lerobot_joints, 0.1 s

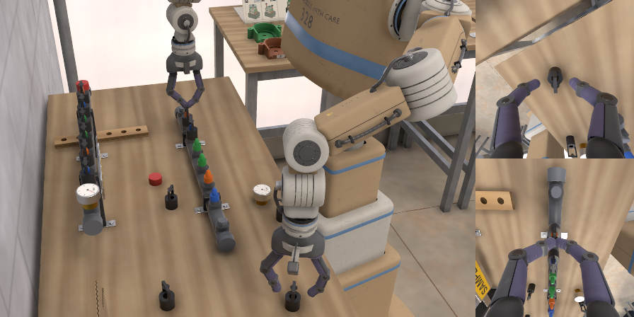R joints 106 25 -117 108 -66 7 6, 367 -206 111, 0 0 -100, -97 25 0, 0, tips 0 -6 143, 0 7 145. L joints 97 43 -125 72 -62 14 -97, 437 432 50, -1 0 -100, 79 -61 0, 48, tips 0 32 146, 0 -32 147. Torso joints 569. Base. Camera 887 1036 840, -40 -73 -56, -88 47 1
{"right_j1.pos": 106.2, "right_j2.pos": 24.9, "right_j3.pos": -117.3, "right_j4.pos": 108.5, "right_j5.pos": -66.1, "right_j6.pos": 7.2, "right_j7.pos": 5.9, "right_grip.pos": 0, "right_thumb_x.pos": 0.0, "right_thumb_y.pos": -5.8, "right_thumb_z.pos": 143.0, "right_index_x.pos": 0.0, "right_index_y.pos": 7.3, "right_index_z.pos": 144.6, "left_j1.pos": 96.6, "left_j2.pos": 43.5, "left_j3.pos": -124.7, "left_j4.pos": 71.8, "left_j5.pos": -62.1, "left_j6.pos": 13.6, "left_j7.pos": -97.2, "left_grip.pos": 38, "left_thumb_x.pos": 0.0, "left_thumb_y.pos": 32.3, "left_thumb_z.pos": 146.0, "left_index_x.pos": 0.0, "left_index_y.pos": -32.4, "left_index_z.pos": 146.9, "t1.pos": 568.6, "forward.pos": 0.0, "left.pos": 0.0, "turn_left.pos": 0.0}

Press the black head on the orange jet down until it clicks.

{"right_j1.pos": 107.5, "right_j2.pos": 25.3, "right_j3.pos": -116.6, "right_j4.pos": 109.1, "right_j5.pos": -66.9, "right_j6.pos": 8.4, "right_j7.pos": 6.2, "right_grip.pos": 19, "right_thumb_x.pos": 0.0, "right_thumb_y.pos": -21.3, "right_thumb_z.pos": 146.3, "right_index_x.pos": 0.0, "right_index_y.pos": 19.9, "right_index_z.pos": 146.9, "left_j1.pos": 93.8, "left_j2.pos": 42.8, "left_j3.pos": -124.7, "left_j4.pos": 70.1, "left_j5.pos": -59.8, "left_j6.pos": 13.0, "left_j7.pos": -97.3, "left_grip.pos": 31, "left_thumb_x.pos": 0.0, "left_thumb_y.pos": 27.3, "left_thumb_z.pos": 146.0, "left_index_x.pos": 0.0, "left_index_y.pos": -26.4, "left_index_z.pos": 147.0, "t1.pos": 568.7, "forward.pos": 0.0, "left.pos": 0.0, "turn_left.pos": 0.0}
